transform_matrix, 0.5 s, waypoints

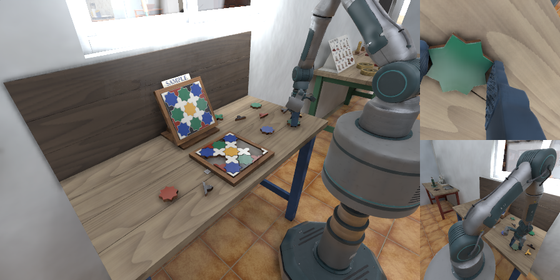R 401 47 24, -15 13 -98, -74 64 19, 65. Base. Camera -362 837 611, 77 -32 -55, -40 -91 -4
matrix: -0.654 -0.742 -0.148 0.401 -0.756 0.642 0.125 0.047 0.002 0.194 -0.981 0.024; gripper: 0.065
base: 0.000 0.000 0.000

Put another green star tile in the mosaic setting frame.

matrix: -0.658 -0.739 -0.146 0.396 -0.753 0.646 0.126 0.079 0.001 0.193 -0.981 0.068; gripper: 0.055
